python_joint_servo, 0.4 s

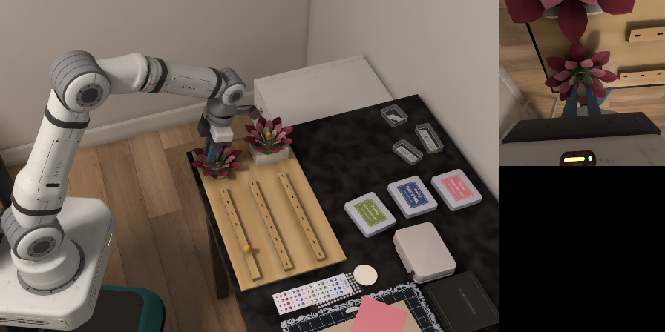R joints -37 24 100 3 71 -168, 424 295 65, -24 -11 -96, 41 -91 1, 16. Torso joints 290. Base. Camera 642 -741 1258, -7 64 -76, 100 9 -2
arm.servo_j([-0.654, 0.425, 1.746, 0.059, 1.232, -2.937])
arm.gripper.move(0.016)
torso.move(0.290)
base.move(0.000, 0.000, 0.000)

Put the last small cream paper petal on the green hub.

arm.servo_j([-0.647, 0.446, 1.727, 0.072, 1.257, -2.957])
arm.gripper.move(0.013)
